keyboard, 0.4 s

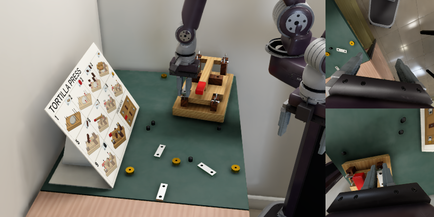R 71 639 1057, 0 100 -1, -96 0 28, 19. L 342 545 676, 0 100 0, 73 0 -68, 94. Base. Camera 1602, 0 56 83, 100 1 0

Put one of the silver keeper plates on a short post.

R> f12 x19
